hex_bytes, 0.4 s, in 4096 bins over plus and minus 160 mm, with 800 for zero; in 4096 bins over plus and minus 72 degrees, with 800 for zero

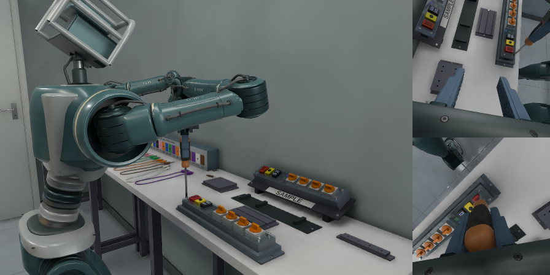R -70 238 1010, 0 100 0, -9 0 100, 29. L -56 166 1231, 37 75 -55, -83 0 -56, 50. Base. Camera 1288, 0 18 98, 100 1 0

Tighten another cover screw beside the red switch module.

7E87F57FF8067FBD51FFF8008008008008008008A9800800800
